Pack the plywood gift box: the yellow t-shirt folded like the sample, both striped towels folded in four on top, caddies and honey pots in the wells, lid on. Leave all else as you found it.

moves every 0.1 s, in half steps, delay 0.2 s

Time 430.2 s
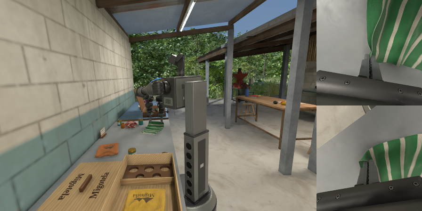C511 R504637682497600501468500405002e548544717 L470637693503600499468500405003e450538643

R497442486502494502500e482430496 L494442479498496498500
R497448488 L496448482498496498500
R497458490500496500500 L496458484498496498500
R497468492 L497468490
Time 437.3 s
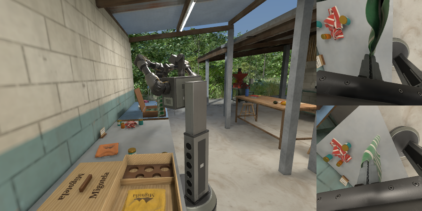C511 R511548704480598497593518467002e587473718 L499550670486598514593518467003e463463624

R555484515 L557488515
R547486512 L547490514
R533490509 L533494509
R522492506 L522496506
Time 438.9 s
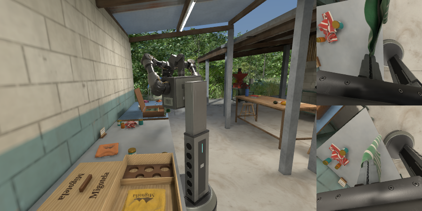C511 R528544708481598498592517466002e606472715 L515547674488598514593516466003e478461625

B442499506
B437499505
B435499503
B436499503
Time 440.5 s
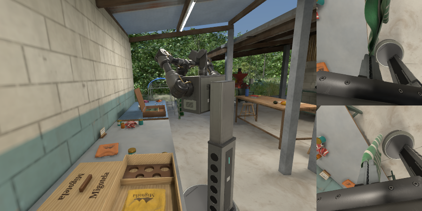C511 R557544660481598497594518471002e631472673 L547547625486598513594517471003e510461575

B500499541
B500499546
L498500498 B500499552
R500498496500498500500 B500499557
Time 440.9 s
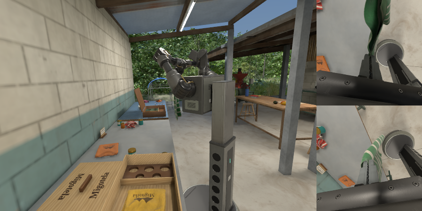C511 R546544655481598495596518480002e619472675 L539547619485598512596517480003e507461568

R498498496 B500499561
B500499565
L500500500500498500500 B500499570
B500499574
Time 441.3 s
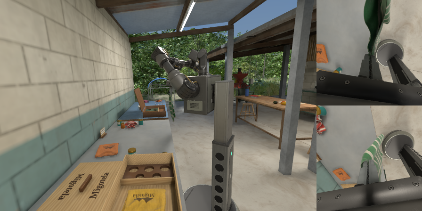C511 R526544643482598492598518499002e591472676 L525547606483598509599517498003e503461548

B500499576
L500498498 B501499580
B501499582
B500499583
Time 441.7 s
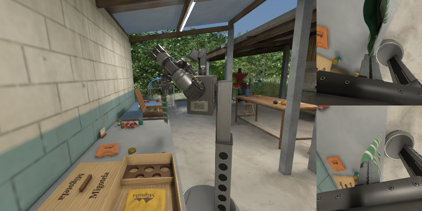C511 R505544625485598488596518520002e560472671 L513547589482598505596517520003e504461526

R500500498 B500499586
B501499587
B501499589
B501499589
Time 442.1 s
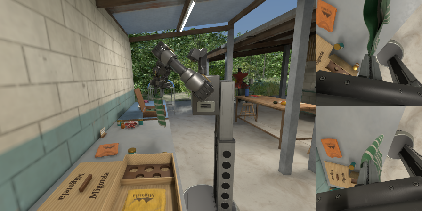C511 R487544600488598484588517543002e529472658 L503547567481598501588517543003e511461504

B501499590
B501499588
B500499587
B501499586
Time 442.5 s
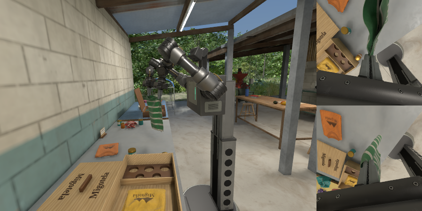C511 R477544573492598482576517562002e508472642 L500547544481598496576517562003e519461487

R502498500 B501499583
B501499584
B501499581
B501499578
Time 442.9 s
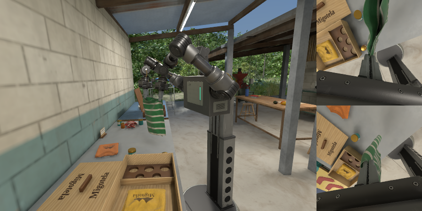C511 R473544541497598481558518579002e485472616 L502547520483598492558517580003e535461469

B501498574
B501498570
B501498566
B501498562
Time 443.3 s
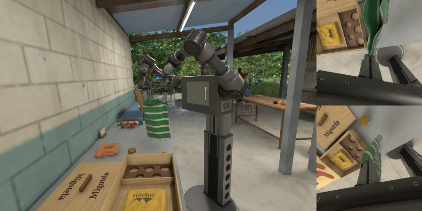C511 R476544512501598481539517591002e471472588 L509547498485598488538517591003e553461457

R500500502 B501498557
B501498554
B501498548
L500500502 B501498543
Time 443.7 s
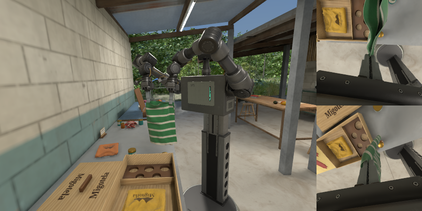C511 R484544488505598481519518597002e463472559 L520547481488598485519517597003e573461449

B501498537
B501498531
B501498526
R500500502 B501498519
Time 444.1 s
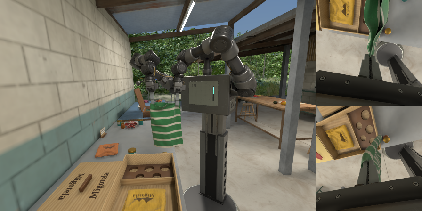C511 R491544475507598482507517598002e462472543 L528547472490598484507517598003e584461447

B501498514
R498500504 L500500502 B501498507
B504498502
B512498500
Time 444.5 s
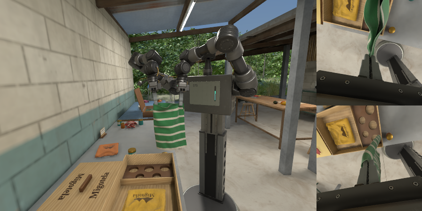C511 R495544469508598482502518598002e462472538 L532547468491598483502517599003e588461446

B525498502
R494502495 B539499509
B551500515
B558500515
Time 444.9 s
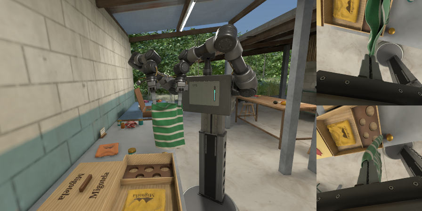C511 R491543470507598482505518598002e459472538 L528546468490598483504518598003e583461443

L499502490 B564501513
B566501513
B565502511
B559502508
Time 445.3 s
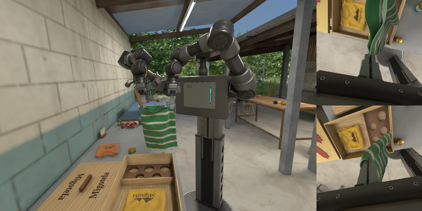C511 R475544445508598482504517598002e441472512 L512547444490598484503517599003e566461418

B553502507
B543502504
B531502504
B516502502
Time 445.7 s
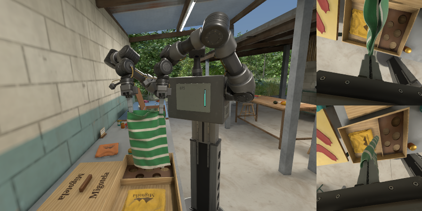C511 R462544425508598483503517598002e428472492 L498547424491598484502517599003e554461400

hold
hold
hold
hold
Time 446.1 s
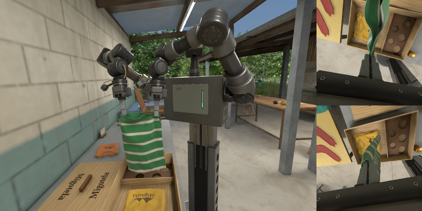C511 R459544419509598483502517598002e426472488 L496547418491598484502517599003e552461396

hold
hold
hold
hold
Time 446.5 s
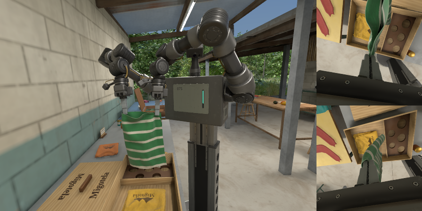C511 R459544420508598482502518598002e426472488 L495547419491598483502517599003e552461397

hold
hold
hold
B500500500
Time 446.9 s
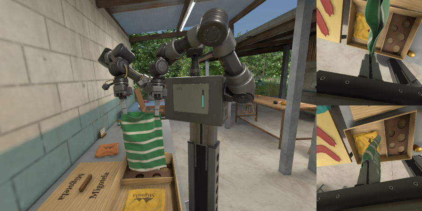C511 R459544420508598482502518598002e426472488 L496547419490598483502517599003e552461397

hold
hold
hold
hold
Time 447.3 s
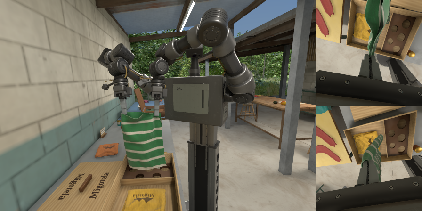C511 R459544420508598482502518598002e426472488 L495547419491598483502517599003e552461397

hold
hold
hold
hold
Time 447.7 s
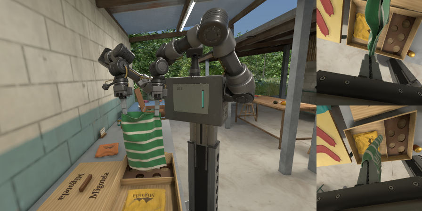C511 R459544420508598482502518598002e426472488 L496547419491598483502517599003e552461397

hold
hold
hold
hold
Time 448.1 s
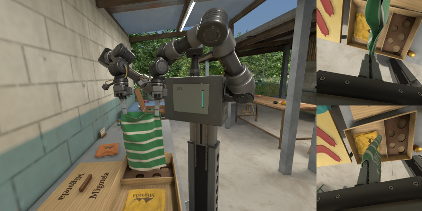C511 R459544420508598482502518598002e426472488 L496547419491598483502517599003e552461397

hold
R500512498 L500512498
R499526494 L499526494
R497544488502500500500 L497544488502500500500
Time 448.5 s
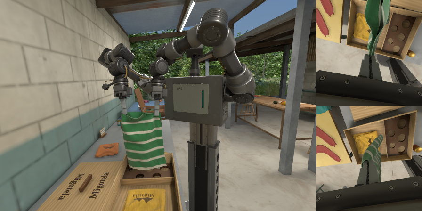C511 R459544420508598482502518598002e426472488 L496547419491598483502517599003e552462396

R494554483504500500500 L496554482
R494562481 L496562480504500500500
R494562479502500500500 L496564480
R496562482502500500500 L498562484502500500500
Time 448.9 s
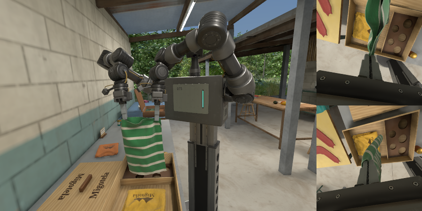C511 R458553418508598484502516599002e424477483 L495556416491598484502516599003e548468392

R496562484 L498562484502502498500
R496560482504500500500e499530466 L498560480e488538477
R498558476504500500500e504528460 L496560476504500500500e492538473
R499556468506500501500e508528455 L499558470506498501500e497538468
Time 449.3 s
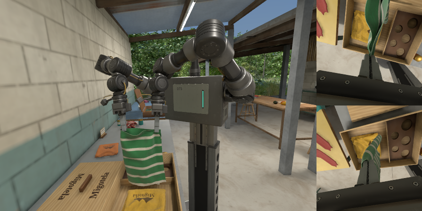C511 R457563414508599485502515599002e423483478 L494566413491599486503514599003e546474388

R501554464e510530453 L499552464506500501500
R500550458 L500548458
R498544454500500500500 L501544452
R499540450 L499540450
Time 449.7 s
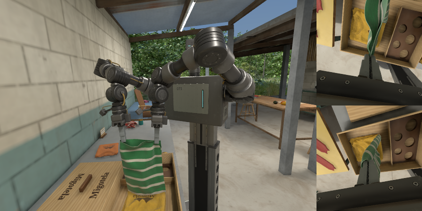C511 R457576408508599489502511599002e425490467 L494579407491599489503511599003e545484381

R499540448498500500500 L499538448498498500500
R499540448496500500500 L499540448496498502500
R499542450 L499542448
R501542452496500500500 L499544452496500502500
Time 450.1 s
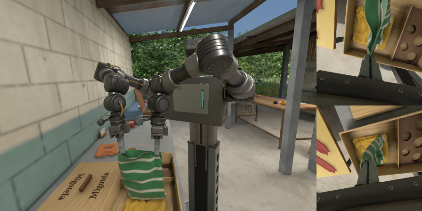C511 R456584398508599489503511599002e428496459 L494587397491599489503511599003e546490376

R501544452496500502500 L498546454496500500500
R498546454494500501500 L498546454496500500500
R498548454 L499546452496500500500e499528488
R499546452496500500500 L501546450496500502500
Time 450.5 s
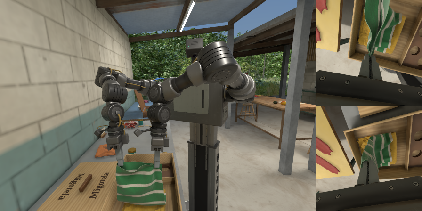C511 R456592388508599486503514599002e431503452 L493596388491599486503514599003e546497372

R501546452496500500500 L499544452496500502500
R499544452 L499544452496500502500
R499544452494500501500 L501544452496500500500
R500538458 L500538458496500500500
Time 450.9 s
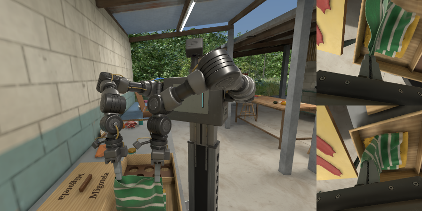C511 R456601379509598484503516599002e436511445 L493605378491598484503516599003e546503369

R499532466 L499532466
R500522474498500500500 L498522476
R500516482498500500500 L502516482498498500500
hold
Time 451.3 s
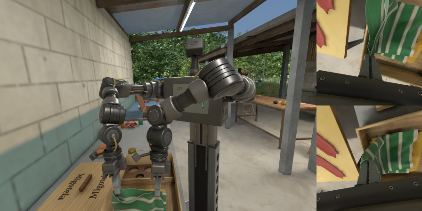C511 R456609371508598482503518598002e440517440 L493612370491598482503518598003e547508367

R500502498 L500502498
hold
hold
L500500500
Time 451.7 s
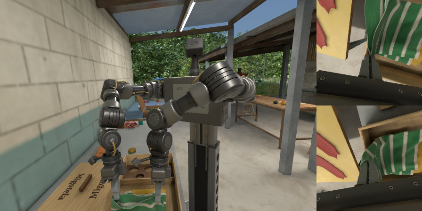C511 R456610370508598481503519598002e441518439 L493613368491598481502519598003e547509367

hold
R500502502 L502502504
R501504512 L501504514
R502508526e485496513 L502508526
R500512540e476490522 L500512540
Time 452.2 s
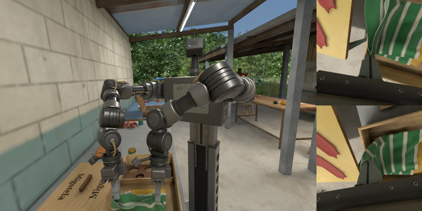C511 R456610370508598481503519598002e440518440 L493614369491598482502519598003e546510367

R499516550502500502500e471496525 L499514550
R501518554e469504527 L501516554502500498500
R501518554 L501516552
R501522552502500500500 L501520552502500498500e476512520
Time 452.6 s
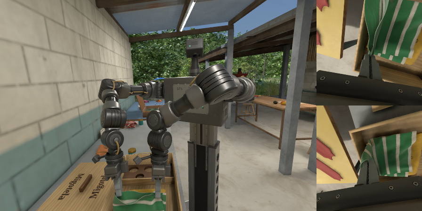C511 R456613379507598482503518598002e435517444 L493616378491598482503519598003e543511370

R501524550 L501522550e476510522
R501528548504500500500 L502524546502500500500e480520516
R501530548 L502528544502500500500e487536507
R502532546 L500528544e487546507
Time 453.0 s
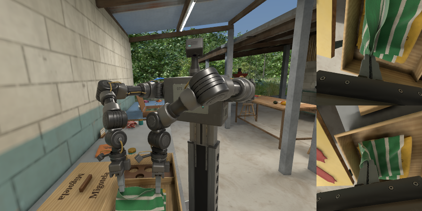C511 R456617387507598482503518598002e431518448 L493620386492598483503518598003e540513373

R502532546 L500530542502500500500
R502534544502498500500 L502530542
R500536542 L500532540
R500540538 L500534538e487544511
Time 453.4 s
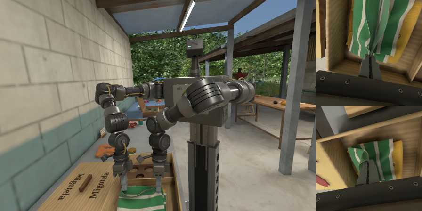C511 R456624397507598484503516599002e426523454 L493626396492598484503516599003e536522375

R501540536 L501536532e493554507
R501542534 L501538532
R501540532 L501536530
R501538528 L502532526
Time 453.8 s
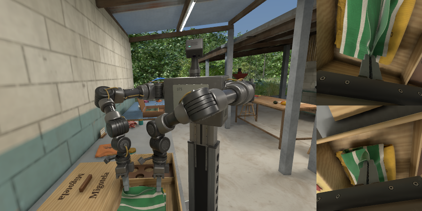C511 R456632405507599484502516599002e423528457 L493633402492598484503516599003e534531378

R502530524e495516508 L500526522e497532508
R500522516 L500520516e502536504
R501514508 L501512508e504528500
L502506502
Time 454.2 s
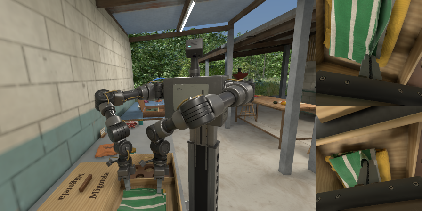C511 R456638409507598484502516599002e422532459 L493639407492598484503516599003e533537380

R500502502
hold
hold
hold
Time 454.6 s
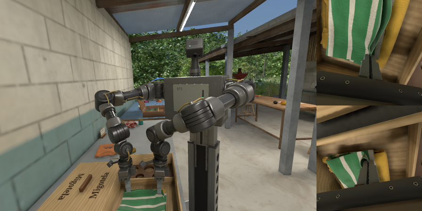C511 R456639410507599484502516599002e422532459 L493639407492598484503516599003e533539380

hold
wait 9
R501498506500500500513 L501500506500500500511
R501498512500502500527 L501500512500500498526
R500498518 L500498518
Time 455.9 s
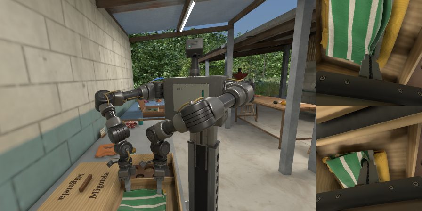C511 R456639410507599484502516599002e422532459 L493639407492598484503516599003e533539380

R500498518500500500531 L500498518502500498526
R500496518 L500496518
R501494514502500500504 L501494514
R501490512 L501490512
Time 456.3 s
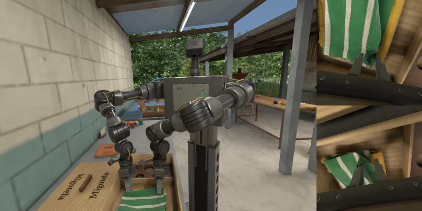C511 R456639413507598484503516599034e420532461 L493639411493599485503515599034e532539382

R501488512502500500500 L501488512502500500503
R501488512 L501488512
R501488512502500500500 L501488512
R499492508
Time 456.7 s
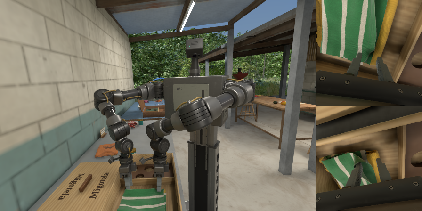C511 R456637415507599485503515599036e420531462 L493638413493599486503515599037e531539382

hold
hold
hold
hold
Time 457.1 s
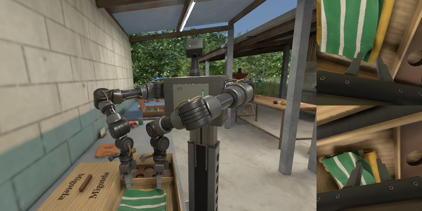C511 R456636417506599486503514599036e419530463 L494636414493599486503514599037e531538383

hold
R500486498 L500484500502500500500
R500470496502500500500 L502468500
R499448490 L502446496504498500500
R500436484504500500500 L505436492
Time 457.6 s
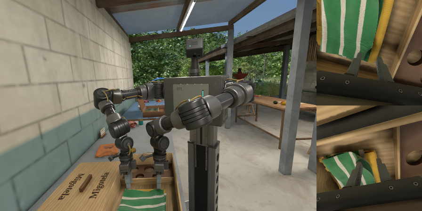C511 R456633417506599486503514599036e419528463 L493633414493599487503513599037e531536382

R498428476e509444491 L506430480504500502500
R499430470504498498500e511444489 L506430474e523440472
R497432466e513448489 L507432465e522422476
R495436463502500498500e513454489 L508436463502500500500e524420482
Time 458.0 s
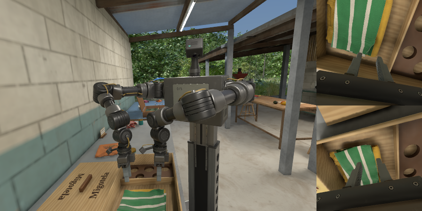C511 R456621412507599488503512599036e420518462 L494621411492599489503511599037e535526377

R497444468 L505444466
R499454472500500498500 L505452472502500502500
R500466480 L504466480
R500476484 L503476484
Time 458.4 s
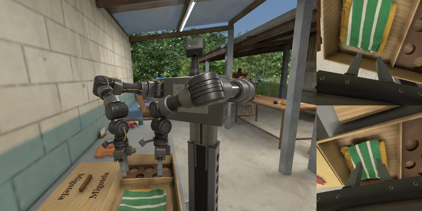C511 R455609406508599489503511599036e423511460 L496609405491599490503510599037e539514373

R499486492 L501488492
hold
hold
R500500500
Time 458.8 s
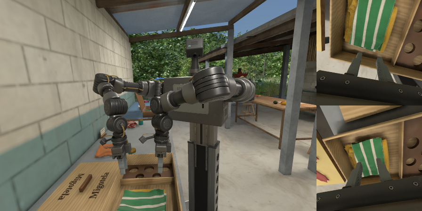C511 R455606404508599489503511599036e424509460 L496606403491599490503510599037e541512371

R500500500502500500500
hold
hold
hold
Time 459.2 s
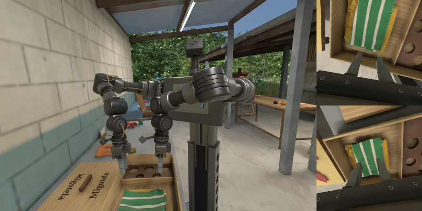C511 R455606404508599490503510599036e424509459 L496606403491599490503510599037e541512371

R500500500 B500500503
B500500512
B500500526
R504500496 L504498498 B500500540
R506500497500500500500 B500500552
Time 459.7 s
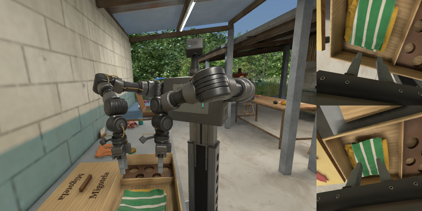C511 R456606403508599490501510599036e424509458 L497606402491599490502510599037e543512371

L504500496 B500500561
R502498498 L502500498 B500500570
L502500500 B500500575
B500500578
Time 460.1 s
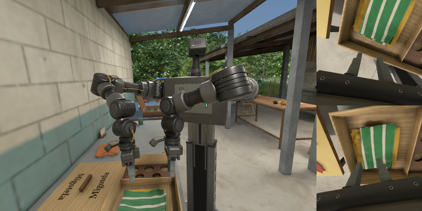C511 R472606386510599491485510598036e433509431 L513606392493599489485510598037e566512369

R502500500 B500500577
B500500576
B500500572
B500500565
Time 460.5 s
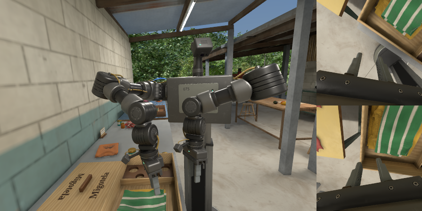C511 R498606368512599494463510592036e450509404 L536606383495599487463510592037e593512373

B500500554
B500500543
B500500531
R496500502 B500500517
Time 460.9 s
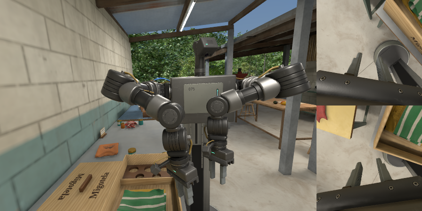C511 R522606359513599496447510584036e466509386 L556606380498599487447510584037e613512380

L496500500 B499500506
R494500501 B495500500
L496500502 B488500499
B481500499
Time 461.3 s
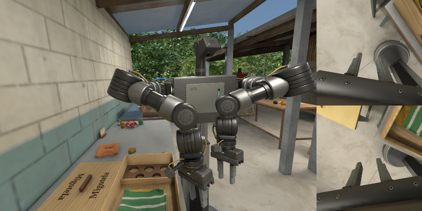C511 R528606357513599497443510582036e469509384 L561606380498599487443510582037e616512382

B474500500
B468500500
R502496504 B462500500
B456500500
